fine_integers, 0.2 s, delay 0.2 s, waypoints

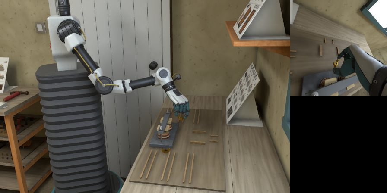R 524 -476 918, 0 0 -100, 54 -84 0, 22, tips 15 21 125, 15 72 125, 7 45 63, -10 42 56, -22 42 51. Base. Camera 88 -1759 1486, 18 93 -32, 98 -21 -4
52372,-47568,91773,-30132,-8786,26,2241,1502,2123,12472,1512,7249,12519,663,4479,6301,-1041,4247,5581,-2192,4173,5057,0,0,0

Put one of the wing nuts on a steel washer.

52366,-47555,91745,-30140,-8785,32,770,1524,3027,12267,1610,6313,12359,664,4481,6293,-1063,4271,5555,-2134,4128,5141,97,-65,-1001
